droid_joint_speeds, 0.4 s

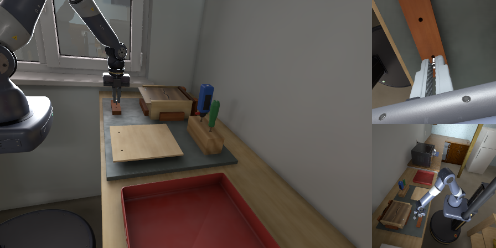R joints -34 43 96 0 40 123, 411 237 73, 0 0 -100, 100 2 0, 8. Torso joints 591. Base. Camera 357 -726 454, 36 82 -44, 93 -34 14

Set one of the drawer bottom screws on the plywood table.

[0.00, 0.05, 0.02, 0.00, -0.07, 0.00, 1.00, 0.000, 0.000, 0.000, 0.000]
